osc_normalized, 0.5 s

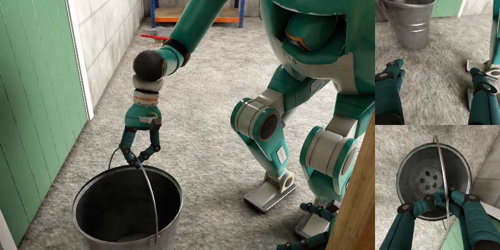R 496 -208 358, 31 12 -94, 93 -25 28, 0, tips 0 2 137, 12 6 141, -12 2 141. L 287 123 232, 13 -84 -53, -97 -21 10, 126, tips 0 75 145, 12 -74 147, -12 -74 147. Camera 844 321 847, -59 -61 -52, -72 70 0

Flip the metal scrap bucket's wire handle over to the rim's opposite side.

[-0.414, 0.085, -0.293, -0.047, -0.001, -0.002, 0.77, 0.000, -0.166, 0.074, 0.000, 0.090, 0.049, 0.000, 0.131, 0.061, 0.000, 0.000, 0.000, 0.000, 0.000, 0.000, -1.00, 0.000, 0.000, 0.000, 0.000, 0.000, 0.000, 0.000, 0.000, 0.000]
